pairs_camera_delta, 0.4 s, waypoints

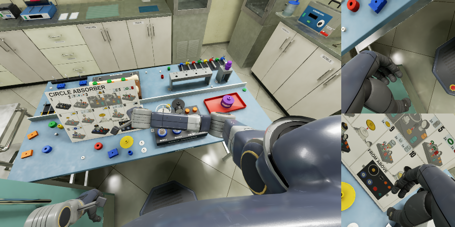R -179 50 686, -2 52 85, -54 -72 43, 25, tips 16 27 125, 24 67 125, 6 67 125, -10 41 66, -21 39 59. L -279 383 520, 15 86 49, 28 44 -85, 40, tips 15 -19 124, 21 -74 125, 4 -74 126, -12 -75 122, -27 -77 109. Base. Head -18 56. Camera 739, 0 -55 -83

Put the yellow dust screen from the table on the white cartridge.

R: position x=-77 y=+92 z=+46 rotation rx=-2.1 ry=-2.1 rz=-5.6 grip=-1 thumb thumb_x=+0 thumb_y=+0 thumb_z=+0 index index_x=+0 index_y=+0 index_z=+0 middle middle_x=+0 middle_y=+1 middle_z=+0 little little_x=+0 little_y=+0 little_z=+0 | L: position x=-1 y=+0 z=+0 rotation rx=-0.1 ry=+0.0 rz=+0.0 grip=+1 thumb thumb_x=+0 thumb_y=+1 thumb_z=+0 index index_x=+0 index_y=+1 index_z=+0 middle middle_x=+0 middle_y=+0 middle_z=+0 ring ring_x=+0 ring_y=+0 ring_z=+0 little little_x=+0 little_y=+0 little_z=+0 | base forward=+0 left=+0 turn_left=+0.0
